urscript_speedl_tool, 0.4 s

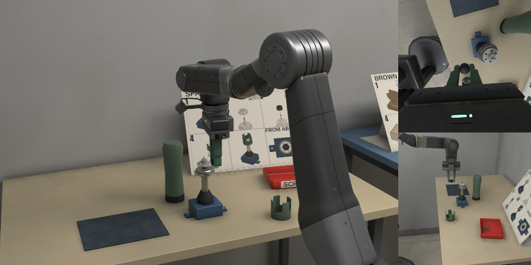R 30 460 1255, 0 100 -1, -20 0 98, 24. Base. Camera 645, -1 29 96, 100 3 0

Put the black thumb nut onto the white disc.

speedl(in_tool([0.024, 0.144, -0.045, 0.01, -0.02, -2.13]), a=5)
rq_move(254)
set_base([0.000, 0.000, 0.000])
